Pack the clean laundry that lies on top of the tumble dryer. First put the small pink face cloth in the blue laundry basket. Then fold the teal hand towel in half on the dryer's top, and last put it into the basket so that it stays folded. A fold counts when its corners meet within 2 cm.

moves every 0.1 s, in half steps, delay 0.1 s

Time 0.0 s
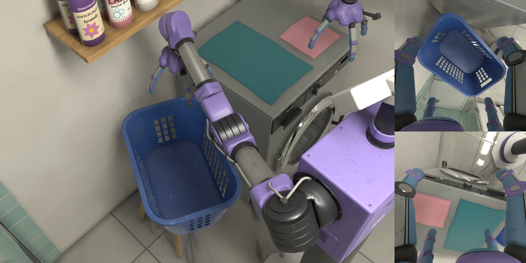C554 R621795568500600500404500472196t500390679i609500679m500609679r391500679 L471798521500600500596500528195t500610679i610500679m500390679r390500679

hold
Ri503500499r497500499
Ri513500494r487500494
Ri523500489r477500489
Ri526500486r474500486
Ri522500486r478500486
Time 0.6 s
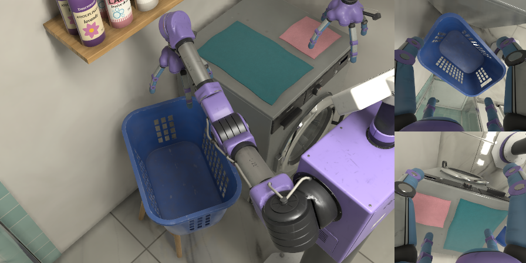C554 R621795568500600500404500472196t500390679i626500672m500609679r374500672 L471798521500600500596500528195t500610679i610500679m500390679r390500679

Ri515500489r485500489
hold
Ri504500496r496500496
Ri502500498r498500498
Ri503500497r497500497 Li503500499r497500499
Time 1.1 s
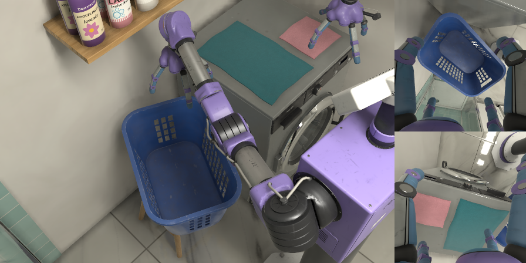C554 R621795568500600500404500472196t500390679i644500659m500609679r356500659 L471798521500600500596500528195t500610679i610500679m500390679r390500679

Li513500495r487500495
Ri504500496r496500496 Li523500489r477500489
Li529500483r471500483
Li523500484r477500484
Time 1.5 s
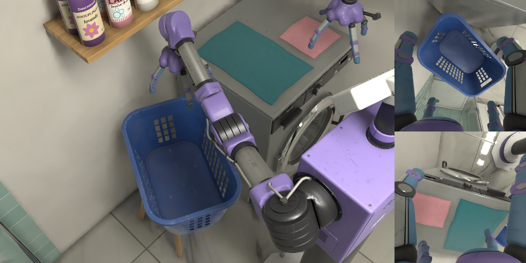C554 R621795568500600500404500472196t500390679i643500660m500609679r357500660 L471798521500600500596500528195t500610679i627500672m500390679r373500672

Ri503500497r497500497 Li513500490r487500490
Li506500495r494500495
Ri503500497r497500497
Rt500501500m500499500 Lt500499500m500501500
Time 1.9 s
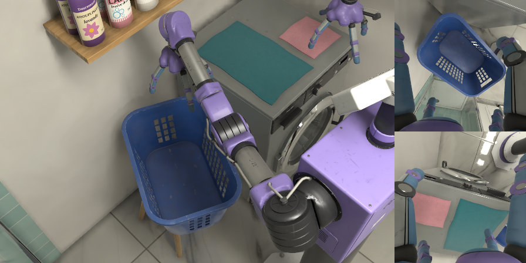C554 R621795568500600500404500472196t500390679i643500661m500609679r357500661 L470798521500600500596500528195t500610679i643500660m500390679r357500660

R500512502508498498500t500512500m500488500 L496502493504508499500t500488500m500512500
R500530506519496495500t500512500 L489502482510520499500m500512500
R498540507528494495500t500510500m500489500 L486504470514528499500t500490500m500511500
R496542507530492495500t500506500m500490500 L486504469515528500500t500494500m500511500
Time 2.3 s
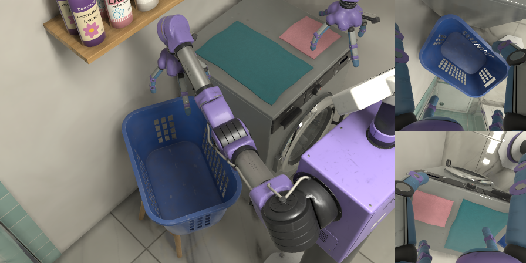C554 R621799569502600509405505470177t500402679i642500661m500598679r358500661 L469799519500600505598499519177t500598679i644500659m500402679r356500659

R494538510530492495500t500505500m500489500 L487506466515528500500t500495500m500511500
R494536510528492495500t500505500m500489500 L489506464515528502500t500495500m500511500
R494528508528494495500t500507500m500490500 L488506462516528504500t500493500m500511500
R495520505528494495500t500508500m500489500 L492504461516528504500t500492500m500511500
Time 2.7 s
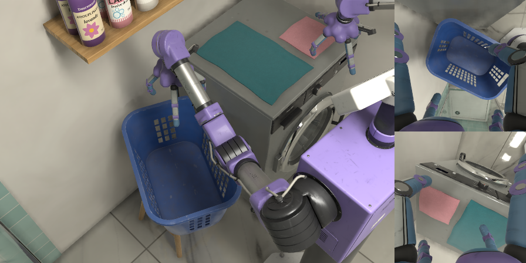C554 R620806571504596526407513467160t500408679i642500661m500587679r358500661 L467799512501599515600499500160t500592679i644500659m500413679r356500659

R493512506526494496500t500508500m500489500 L490504461516528506500t500492500m500511500
R491508506524496496500t500508500m500489500 L490506459515528509500t500492500m500511500
R493506506524496496500t500508500m500489500 L490506459515528509500t500492500m500512500
R493506504522496497500t500508500m500488500 L490506459517528508500t500492500m500512500
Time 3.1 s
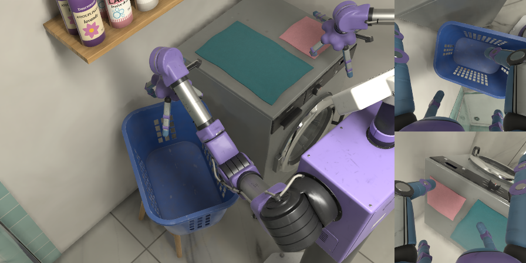C554 R619809573506590544409522466137t500418679i642500661m500574679r358500661 L465800504500596528598506479137t500582679i644500659m500426679r356500659

R495506503520498497500t500508500m500488500 L490504461517528508500t500492500m500512500
R493504504518500498500t500508500m500488500 L488506460515530511500t500492500m500512500
R491500504514502499500t500511500m500487500 L488506460515530511500t500489500m500512500
R492496508510502499500t500511500m500487500 L490506459517528510500t500489500m500513500
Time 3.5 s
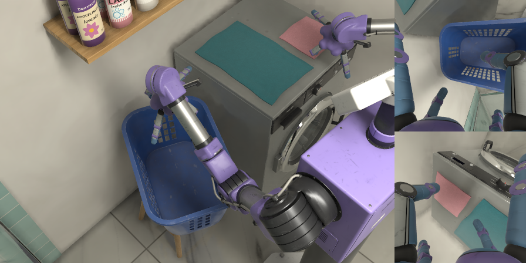C554 R617809575506581558410529468110t500429679i642500661m500559679r358500661 L462801495501591541589518457109t500571679i644500659m500442679r356500659

R491492513508504500500t500512500m500488500 L488506462517528512500t500488500m500513500
R493488514506504500500t500512500m500494500 L486508460516530513500t500488500m500513500
R498486515502504501500t500513499m500496499 L488506460516530513500t500487500m500506500
R498488515500504502500t500513499 L488506460516530515500t500487500m500505500
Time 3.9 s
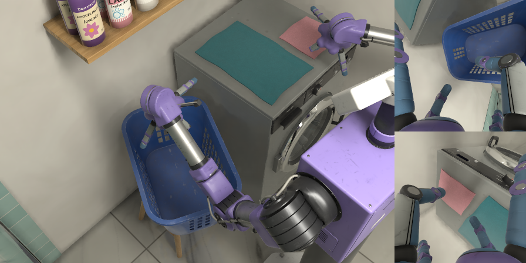C554 R616808577507579561409530471084t500443679i642500661m500547679r358500661 L460802488502587550577531444082t500557679i644500659m500455679r356500659

R496488516499504502500t500507498i502500498m500487496r498500498 L488506462516530515500t500487500
R498490517497504503500t500504500i504500496m500499500r496500496 L488506462516530515500t500496498i501500499m500509497r499500499
R499492519495504503500t500508497i503500498m500487496r497500498 L488506460516530515500t500487494i498500502m500521491r502500502
R499492519495504503500t500518494i499500500m500479491r501500500 L488506460514530515500t500497500i502500498m500499500r498500498
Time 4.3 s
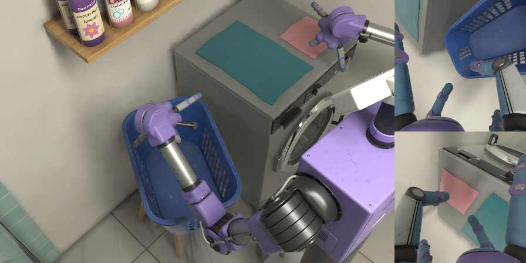C554 R615805581507580559408528473065t500454678i641500662m500539677r359500662 L458803480504581559559546433062t500542679i644500659m500461679r356500659

R499496519493504504500t500499501i505500496m500505501r495500496 L486506460514530513500
R499498519493504504500 L486504462516530513500
R501500520491504504500m500517506 L486504462516528515500
R501504520491504504500 L488504462516528515500
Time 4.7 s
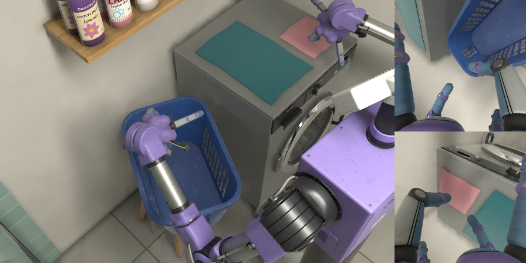C554 R615804585506584554406522475064t500457678i645500658m500540677r355500658 L455804470510574567535560428058t500539679i644500660m500461678r356500660

R499506521491504504500 L488504462516528515500
R497506519490504502500 L486506462516528513500
R499510519488504503500 L486506462516528513500
R499512519488504503500 L487506464516526515500
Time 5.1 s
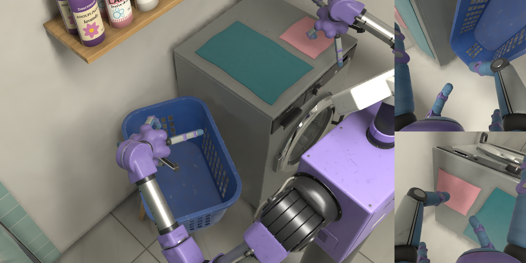C554 R615806589504588547405518476069t500455679i646500657m500544679r354500657 L453805463517568571513570430059t500539679i644500660m500461679r356500660

R499514519488504503500 L489506464516526515500
R497514519488504503500 L487504466516524515500
R497516519488504503500 L488504468516524515500
R497516519488502501500 L490504468518522514500
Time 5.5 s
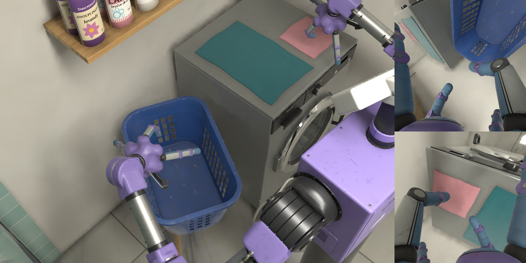C554 R614809593503592538404512477069t500455679i646500657m500544679r354500657 L450805455523562575492578438059t500539679i644500660m500461679r356500660

R497518521488502501500 L492504475513516511500
R497520519486502501500
R497522519486502501500 L500500500502502500500
R497522519488504501500
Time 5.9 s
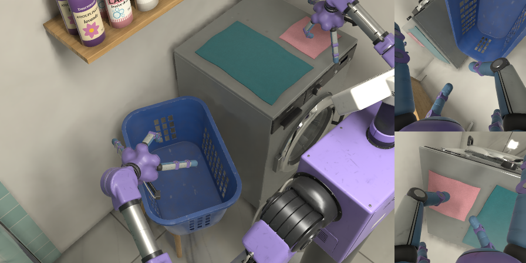C554 R613813597502596528403509477069t500455679i646500657m500544679r354500657 L449806451527558577481582446059t500539679i644500660m500461679r356500660

R496522517488504501500
R496524517486502501500
R496522517486502501500
R496522516486502501500
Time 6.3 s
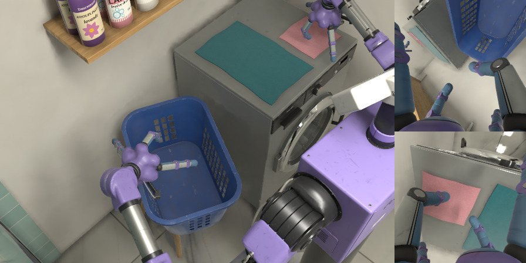C554 R613818600501598517403505478069t500455679i646500657m500544679r354500657 L449806452527557577481582446059t500539679i644500660m500461679r356500660

R495524514486502501500
R495524514485504500500
R495524514485504500500
R495522512488502501500
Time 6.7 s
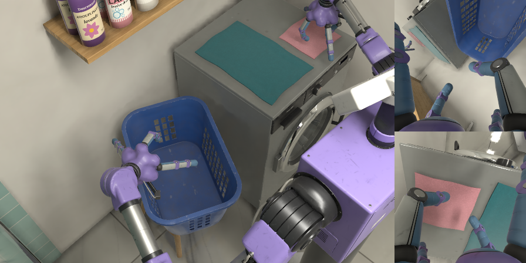C554 R612822603500600507402502479069t500455679i646500657m500544679r354500657 L449806452527557577481582446059t500539679i644500660m500461679r356500660

R498516507492502500500
R499508502
R498502500500500500500
R500500500500500500500
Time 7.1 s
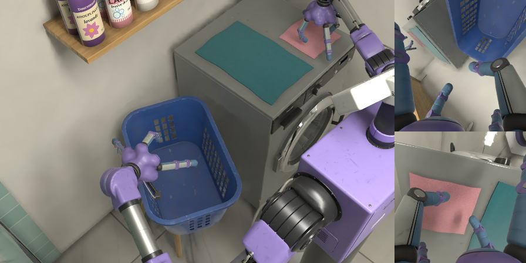C554 R611826604500600500402500481069t500455679i646500657m500544679r354500657 L449806452527557577481582446059t500539679i644500660m500461679r356500660

hold
hold
R501512498
R503530495500504500500
R504542493
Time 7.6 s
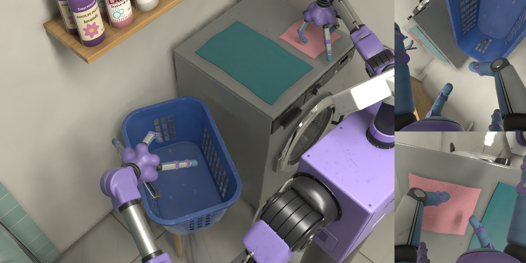C554 R611827604500600500402500481069t500455679i646500657m500544679r354500657 L449806452527557577481582446059t500539679i644500660m500461679r356500660

R503544495
R501542498500502500500
R500534500
R500522500
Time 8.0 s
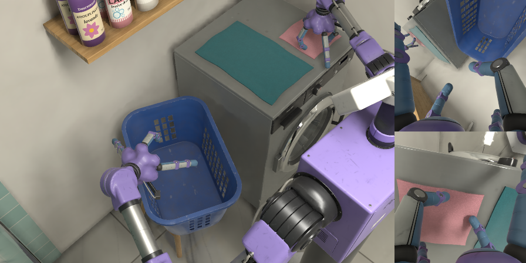C554 R612837603500600499401500483069t500455679i646500657m500544679r354500657 L449806452527557577481582446059t500539679i644500660m500461679r356500660

hold
hold
Rt500504500m500496500
hold
Rt500504500
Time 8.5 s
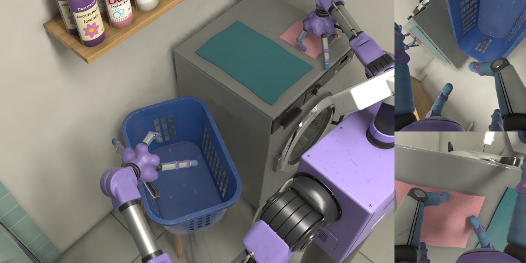C554 R612838603500600500401500483066t500457679i646500657m500543678r354500657 L449806452527557577481582446059t500539679i644500660m500461679r356500660

Rt500504500m500496500
Rt500504501m500497501
Rt500504501m500497501
Rt500505500m500496501
Rt500506499m500495500
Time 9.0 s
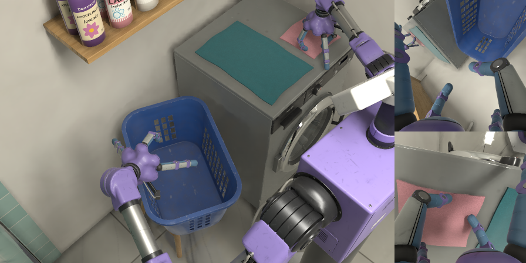C554 R612838603500600500401500483057t500462679i646500657m500539679r354500657 L449806452527557577481582446059t500539679i644500660m500461679r356500660

Rt500506500m500495500
Rt500505500m500495500
Rt500505500m500495500
Rt500505500m500495500
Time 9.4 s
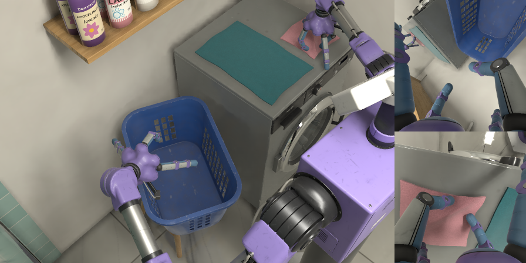C554 R611838603500600500401500483044t500469679i646500657m500533679r354500657 L449806452527557577481582446059t500539679i644500660m500461679r356500660

Rt500505500m500495500
Rt500505500m500496500
Rt500505500m500496500
Rt500505500m500496500
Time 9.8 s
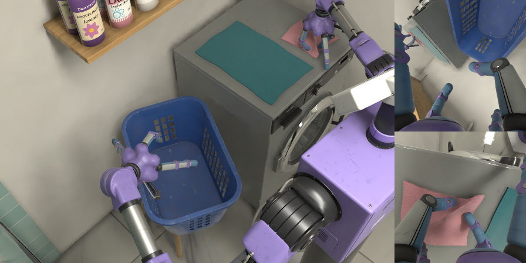C554 R612838603500600500401500483032t500476679i646500657m500527678r354500657 L449806452527557577481582446059t500539679i644500660m500461679r356500660

Rt500505500m500496500
Rt500505500m500496501
Rt500505500m500496501
Rt500505500m500496500
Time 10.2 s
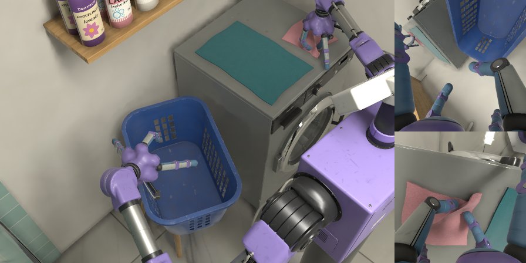C554 R612838603500600500401500483021t500482679i646500657m500523678r354500657 L449806452527557577481582446059t500539679i644500660m500461679r356500660

Rt500505500m500495500
Rt500505500m500495500
Rt500505500
Rt500505500m500496500
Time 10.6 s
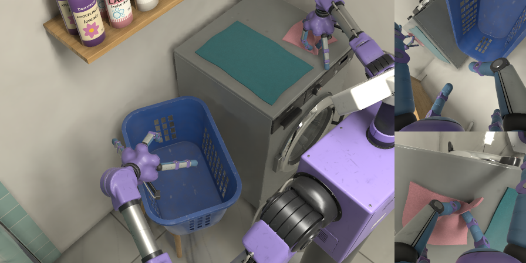C554 R612838603500600500401500483009t500488679i646500657m500517679r354500657 L449806452527557577481582446059t500539679i644500660m500461679r356500660

Rt500505500m500495500
Rt500506500
Rt500509495i498500501m500488494r502500501
Rt500522486i494500505m500471481r506500505
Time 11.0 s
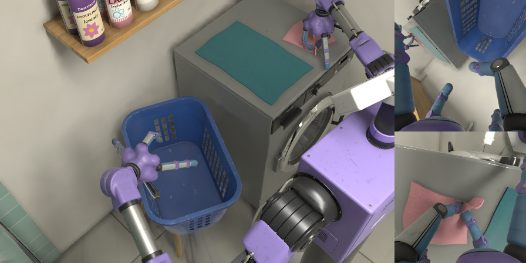C554 R612838603500600500401500483005t500491681i646500657m500516680r354500657 L449806451527557577481582446059t500539679i644500660m500461679r356500660

Rt500532476i492500506m500457466r508500506
Rt500534475i492500506m500455464r508500506
Ri492500506r508500506
Ri492500505r508500505
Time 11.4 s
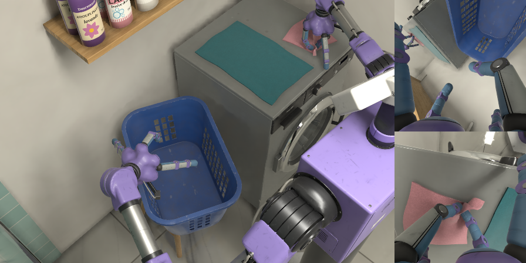C554 R612838603500600500401500483002t500493680i640500662m500514679r360500662 L449806452527557577481582446059t500539679i644500660m500461679r356500660

Ri492500505r508500505
Ri492500505r508500505
Ri493500504r507500504
R500500500i493500504r507500504
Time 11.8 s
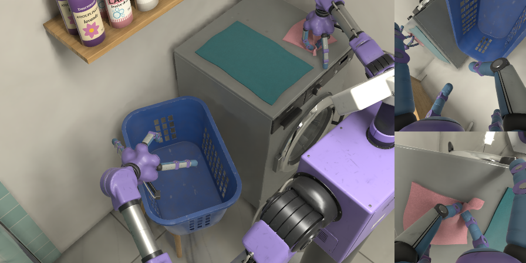C554 R612838603500600500401500483001t500493680i629500669m500514679r371500669 L449806452527557577481582446059t500539679i644500660m500461679r356500660

R500480502500502500500i493500504r507500504
R499452504500506500500i494500503r506500503
R498424507502514501500i494500503r506500503
R495410505503520505500i495500503r505500503
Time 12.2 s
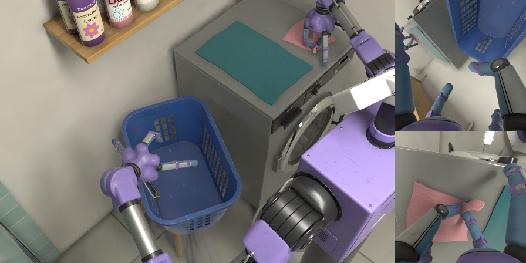C554 R612833603500600500401500485001t500493680i621500674m500514679r379500674 L449806452527557577481582446059t500539679i644500660m500461679r356500660

R492404502504524507500
R490398501504526509500
R485394498504530509500
R482396494505534511500
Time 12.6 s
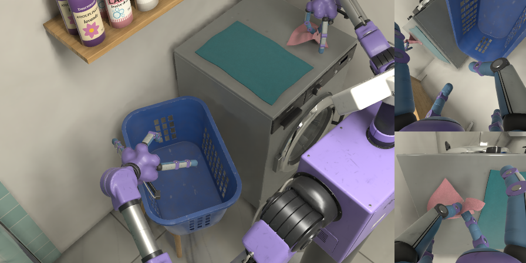C554 R610816604496600504400496500001t500493680i617500677m501514679r384500677 L449806452527557577481582446059t500539679i644500660m500461679r356500660

R477404491505536511500
R470414487503534514500
R462426479501534514500
R452436473501536514500
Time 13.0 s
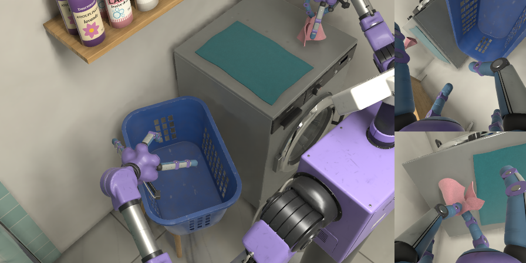C554 R606795603490599510404488524001t500494679i616500677m502514679r384500677 L449806452527557577481582446059t500539679i644500660m500461679r356500660

R438450466500536515500
R426464461498534515500t500532476
R418480455498532515500
R413488448496532516500
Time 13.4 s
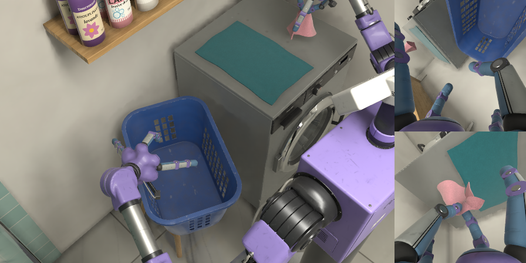C554 R592781596482597515417477551001t500494679i616500677m502514679r384500677 L449806452527557577481582446059t500539679i644500660m500461679r356500660

R410496444494532516500
R406500445494532516500
R406502445494530516500
R405502443492530517500
